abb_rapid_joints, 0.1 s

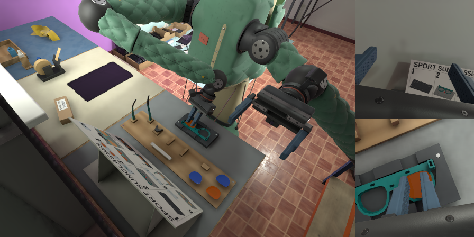R joints 104 -2 -108 129 66 -90 -43, 456 192 29, 54 -4 -84, -7 -100 0, 18. L joints 6 69 27 139 42 -62 -138, 624 495 395, 100 2 -8, 2 -100 -1, 110. Torso joints 463. Camera 922 553 719, -48 -45 -75, -73 69 5
T_ROB_R: MoveAbsJ [104.0,-2.1,-107.8,128.6,66.2,-90.4,-43.0], vmax, fine, tool0;
T_ROB_R: g_MoveTo 17.8;
T_ROB_L: MoveAbsJ [6.1,68.8,26.9,138.5,41.9,-62.2,-137.7], vmax, fine, tool0;
T_ROB_L: g_MoveTo 110.0;
Set_torso [462.9];

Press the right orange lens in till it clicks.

T_ROB_R: MoveAbsJ [103.1,-2.3,-108.9,128.1,65.3,-89.8,-42.9], vmax, fine, tool0;
T_ROB_L: MoveAbsJ [6.2,68.9,26.8,138.4,42.0,-62.1,-137.7], vmax, fine, tool0;
Set_torso [461.7];
